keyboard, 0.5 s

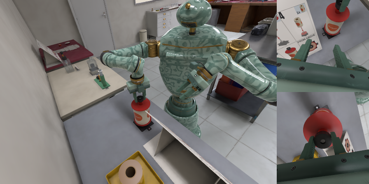R -40 477 534, 0 100 0, 93 0 36, 39. L 167 424 488, -71 70 -7, 2 12 99, 56. Base. Camera 1457, -6 63 78, 99 10 0

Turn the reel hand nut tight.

R> z13
